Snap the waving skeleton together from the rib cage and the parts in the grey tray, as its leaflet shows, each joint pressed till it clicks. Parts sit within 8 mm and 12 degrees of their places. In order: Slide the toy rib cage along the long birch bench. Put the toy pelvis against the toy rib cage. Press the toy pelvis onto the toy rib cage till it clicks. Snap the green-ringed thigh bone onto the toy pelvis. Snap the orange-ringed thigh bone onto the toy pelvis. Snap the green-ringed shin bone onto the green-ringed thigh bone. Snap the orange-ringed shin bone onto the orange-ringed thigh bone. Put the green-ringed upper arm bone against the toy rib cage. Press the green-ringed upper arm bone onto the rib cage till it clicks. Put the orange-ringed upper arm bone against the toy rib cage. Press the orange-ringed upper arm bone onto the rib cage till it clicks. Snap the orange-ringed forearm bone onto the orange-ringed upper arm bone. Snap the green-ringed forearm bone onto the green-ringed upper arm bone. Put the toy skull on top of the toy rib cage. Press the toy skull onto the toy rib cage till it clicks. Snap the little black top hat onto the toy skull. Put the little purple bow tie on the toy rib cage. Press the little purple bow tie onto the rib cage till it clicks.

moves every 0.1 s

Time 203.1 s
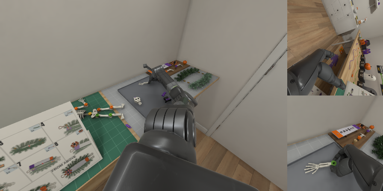C542 R515633446465593513534500594007t515530624i516560625m507544570r490540562l479539556e554594344 L356613120406506534525443579096t515512623i521394624m504394625r487393622l472396602e481619126 E431541

R498499499m500500497r500500497l500500498
R498498499
Rm500500497r500501497l500500498
hold
hold
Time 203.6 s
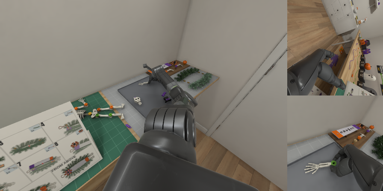C542 R515633446465593513534500594007t515529624i516559625m507544566r490541558l479540553e554594344 L356613120406506534525443579096t515512623i521394624m504394625r487393622l472396602e481619126 E431541

R496486499500499500500m500500497r500501498l500501498
R491473498500497500500
R479460495500492500500
R467459492499486500500m500501499r499501499l500501499
R457465490499481500500e497482511
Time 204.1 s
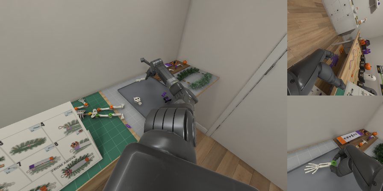C542 R507619444464593508522500598007t515529624i516559625m507544563r490542556l478541551e554591346 L356613120406506534525443579096t515512623i521394624m504394625r487393622l472396602e481619126 E431541

R453476488500479500500
R452488485500478500500
R452494484500478500500
R453498483500477500500
R453498482500477501500
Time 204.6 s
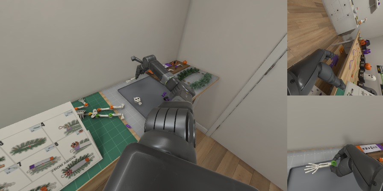C542 R485615436464593495486500599008t515529624i516559625m507545563r490542556l478542551e550586351 L356613120406506534525443579096t515512623i521394624m504394625r487393622l472396602e482619126 E431541

R455499481500478501500
R455499480500478501500
R456499478500478500500e488490509
R456499477500478500500e487488510
R458498475500478500500
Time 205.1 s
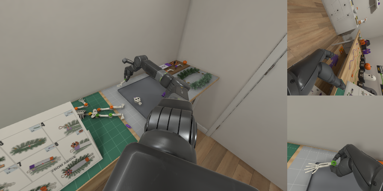C542 R465615425468593482452500588008t515529624i516559625m507545563r490542556l478542551e545581355 L356613120406506534525443579096t515512623i521394624m504394625r487393622l472396602e482619126 E431541

R458499475499477501500
R459499474499477501500t503517495r500501500
R460499473500478501500
R461499471500478500500
R462499470500478500500
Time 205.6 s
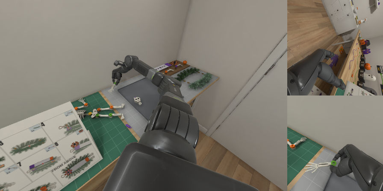C542 R447615412476593472424500564008t516529624i516559625m507545563r490543556l478542551e535580358 L356613120406506534525443579096t515512623i521394624m504394625r487393622l472396602e482619126 E431541

R463499470500478501500
R464499469500478501500
R466499468500478500500
R467499467500478500500
R469499466500478500500
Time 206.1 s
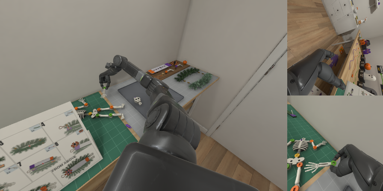C542 R432615397488593465406500533008t516529624i516559625m507545563r490543556l478542551e520585358 L356613120406506534525443579096t515512623i521394624m504394625r487393622l472396602e482619126 E431541

R470499466499478500500
R471499465499478500500
R472500464500478500500
R473500463500478500500
R475499463500478500500
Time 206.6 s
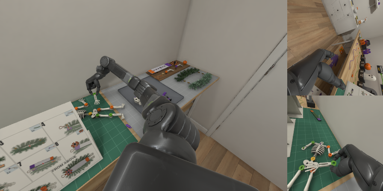C542 R420615379501593463400500497008t516529624i516559625m507545563r490543556l478542551e505587356 L356613120406506534525443579096t515512623i521394624m504394625r487393622l472396602e482619126 E431541

R476498463500478500500
R478499463500478500500
R479499462500478500500
R481499461499478500500
R482499461499478500500
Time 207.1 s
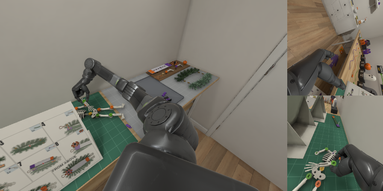C542 R411614363513593465406500465008t516529624i516559625m507545563r490543556l478542551e490587352 L356613120406506534525443579096t515512623i521394624m504394625r487393622l472396602e482619126 E431541

R483499460500478500500
R484499460500478501500
R486500460500478500500
R488502460500478500500
R489507460500478500500
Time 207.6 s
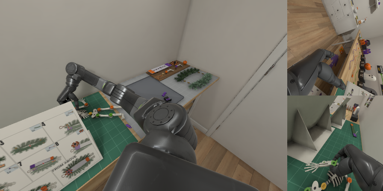C542 R404615343525593473427500431008t516529624i516559625m507545563r490543556l478542551e477586346 L356613120406506534525443579096t515512623i521394624m504394625r487393622l472396602e482619126 E431541

R490518461499478500500
R492527463499480500500
R495532473500485500500
R498530484500491500500
R500519495
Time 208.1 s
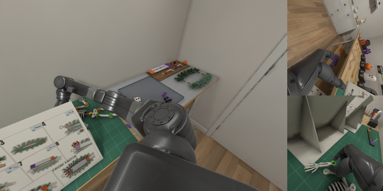C542 R402628330532593480447500415008t516529624i516559625m507545563r490543556l478542551e469589338 L356613120406506534525443579096t515512623i521394624m504394625r487393622l472396602e483619127 E431541

hold
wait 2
R500499500
hold
R501500500
R501500501
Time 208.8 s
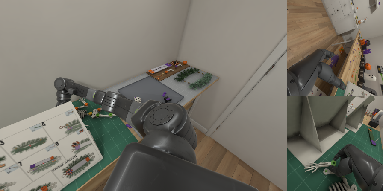C542 R402629330532593480447499415008t516529624i516559625m507545563r490543556l478542551e468590337 L356613120406506534525443579096t515512623i521394624m504394625r487393622l472396602e482619127 E431541

hold
hold
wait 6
R507501504500498500500
R513503507500496500500
R518504510499495500500
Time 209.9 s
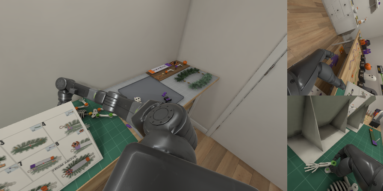C542 R404629331532593481449500414008t516529624i516559625m507545563r490543556l478542551e470591338 L356613120406506534525443579096t515512623i521394624m504394625r487393622l472396602e483619127 E431541

R517504509499495500500
R512504507
R506505503
R502505501
R500506500
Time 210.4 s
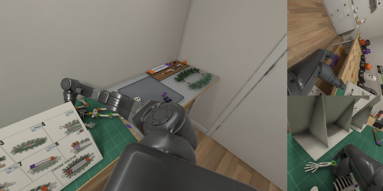C542 R409632334533593481453499412008t516529624i516559625m507545563r490543556l478542551e472592339 L356613120406506534525443579096t515512623i521394624m504394625r487393622l472396602e482619126 E431541

R500507500500499499500
R500508500
R501509500500499500500
R501509500
R501504501500501500500t500517495
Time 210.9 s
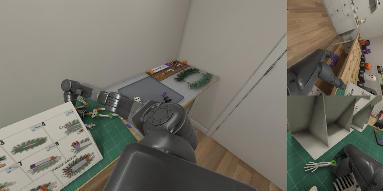C542 R408634334533593481454499411008t517529624i516559625m507545563r490543556l478542551e471592339 L356613120406506534525443578096t515512623i521394624m504394625r487393622l472396602e482619127 E431541

R501499501500502499500e505499504
R501495501
R501493501
hold
R501496500
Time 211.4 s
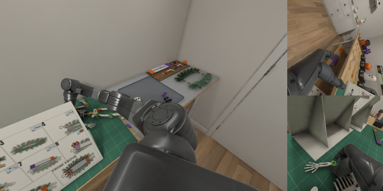C542 R409632333534592481452499412008t516529624i516559625m507545563r490543556l478542551e473591340 L356613120406506534525443579096t515512623i521394624m504394625r487393622l472396602e483619126 E431541

hold
hold
hold
hold
R500499500e502495504
Re503490508
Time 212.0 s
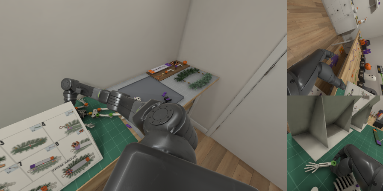C542 R409631333533592481452499412008t515529624i516559625m507545563r490543556l478542551e473591340 L356613120406506534525443579096t515512623i521394624m504394625r487393622l472396602e482619126 E431541

Re504486511
Re504486510
Re503486510
Re503485509
Re502485508
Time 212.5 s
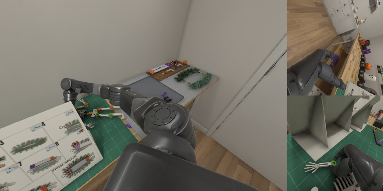C542 R409631333534592481452499412008t515529624i516559625m507545563r490543556l478542551e474584345 L356613120406506534525443579096t515512623i521394624m504394625r487393622l472396602e482619126 E431541

Re502484507
hold
Re501492503
hold
hold
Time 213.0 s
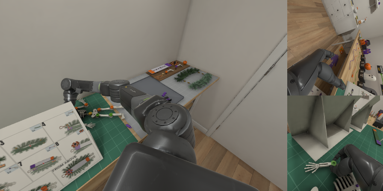C542 R409632333533592481452499412008t515529624i516559625m507545563r490543556l478542551e475580347 L356613120406506534525443579096t515512623i521394624m504394625r487393622l472396602e482619127 E431541

hold
R501502501t501514496i502487496
R501505501t501506499i501495499
R501505501t500499500i500501500
hold
Rt500498500i500501500
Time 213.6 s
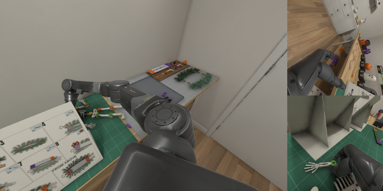C542 R409633334533592481452499412011t516528624i516561626m507545563r490543556l478542551e474580347 L356613120406506534525443579096t515512623i521394624m504394625r487393622l472396602e482619127 E431541

R501498500t500498500i500502500
R502487502500502500500t500495500i500506500m500500501r500500501l500500501
R504474505500504500500t500490500i499513499m500499505r500499502l500498504
R508464511500511501500t500492500m500499504r500498506l500499503
R514464516500517500500t499496500i499507500m500498508r500499504l501498505
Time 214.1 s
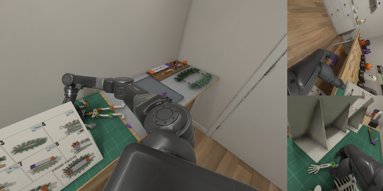C542 R411624336531593478445499417025t515519624i515574625m507544567r490541560l478540554e479578350 L356613120406506534525443579096t515512623i521394624m504394625r487393622l472396602e483619127 E431541

R518473520500521500500m499500506l501500503
R519483521499522500500t500501500m499500506r500500502l500500503e544491520
R519492521499522500500r500500502l500500502
R519497520499522500500m500500502
R520500519500522500500r500500502l501500501
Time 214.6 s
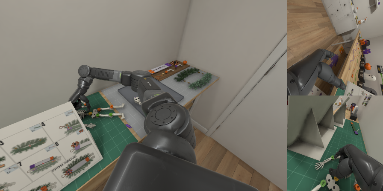C542 R419617345522592468419499441024t515519624i515575626m506543574r490541563l478540558e499574359 L356613120406506534525443579096t515512623i521394624m504394625r487393622l472396602e482619126 E431541

R520500519500522500500r500500502l501500501
R520500518500522500500r500500502
R520499518500522500500
R521500517500522500500r500499501l500499501
R521499516500522500500r500499501
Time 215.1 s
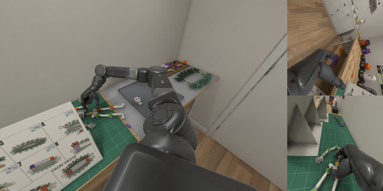C542 R428618353509592463404499474024t515519624i515575626m506543574r490541565l479539559e519569363 L356613120406506534525443579096t515512623i521394624m504394625r487393622l472396602e482619126 E431541

R521500515500522500500
R521499515500522500500
R521500514500522500500
R521500514500522500500
R522500513500522500500
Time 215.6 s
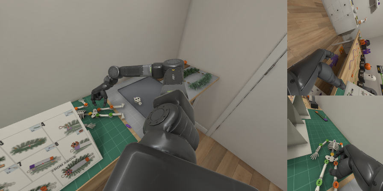C542 R437618360495592462400499510024t515519624i515575626m506543574r490540566l478539560e536560362 L356613120406506534525443579096t515512623i521394624m504394625r487393622l472396602e482619126 E431541

R522500513500522500500
R522499512500522500500
R521500511500522499500
R522500511500522499500
R521500511500522500500
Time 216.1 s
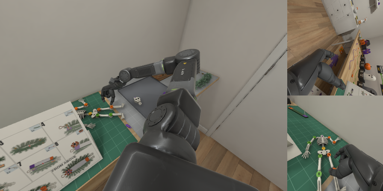C542 R448618366482592466411499545024t515519624i515575626m506543574r490540566l478539560e548548358 L356613120406506534525443579096t515512623i521394624m504394625r487393622l472396602e482619126 E431541

R522500510500522500500e518478489
R522500509500522500500
R521499508500522500500
R522500507499522500500
R522499507499522500500
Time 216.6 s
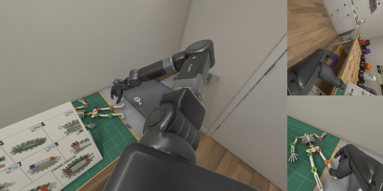C542 R458618371471592474432499573024t515519624i515575626m506543574r490540566l478539560e556539353 L356613120406506534525443579096t515512623i521394624m504394625r487393622l472396602e482619126 E431541

R521499507500523500500
R521499507500523499500
R521500506500523499500
R522500506500522499500
R522500505500522500500
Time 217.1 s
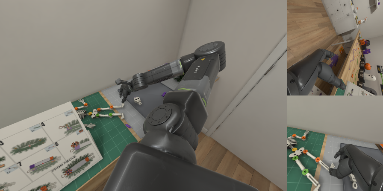C542 R468618374465592486462500593024t515519624i515575626m506543574r490540566l478539560e563538348 L356613120406506534525443579096t515512623i521394624m504394625r487393622l472396602e482619127 E431541

R522500504500522500500
R522500503500522500500
R521500503500522499500
R521499503500522499500
R521500502500522499500
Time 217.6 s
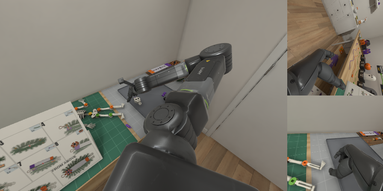C542 R479618377462592500498500600024t515519624i515575626m506543574r490540566l478539560e568539345 L356613120406506534525443579096t515512623i521394624m504394625r487393622l472396602e481619127 E431541

R521500501500522500500
R521500501499522500500
R521500500499522500500
R521500500500522499500
R520502499500522499500
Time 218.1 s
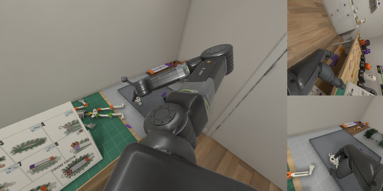C542 R490618378464592513534500594024t515519624i515575626m506543574r490540566l478539560e569540345 L356613120406506534525443579096t515512623i521394624m504394625r487393622l472396602e481619127 E431541

R519505499500522499500e498509504
R519510499500521500500e495509505
R516517499500519500500
R513521499500515499500
R506517500
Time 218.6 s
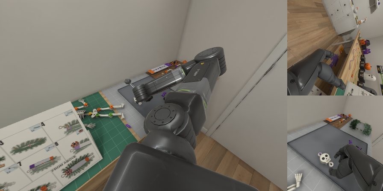C542 R498625378470593523560500580024t515519624i515575626m506543574r490540566l478539560e565543348 L356613120406506534525443579096t515512623i521394624m504394625r487393622l472396602e481619127 E431541

R503511500499503499500
R500504500
hold
R499499500500500500500
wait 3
R496508504t500503500i500496500
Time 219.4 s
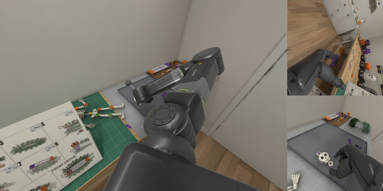C542 R498626378470593523561500579024t515519624i515575626m506543574r490540566l478539560e564544349 L356613120406506534525443579096t515512623i521394624m504394625r487393622l472396602e481619127 E431541

R494515507501501500500t500505500i500494500
R494518506i500494500
R496515503t500504500i500493500
R499509501t500504500i500493500
R499504500t500504500i500493500
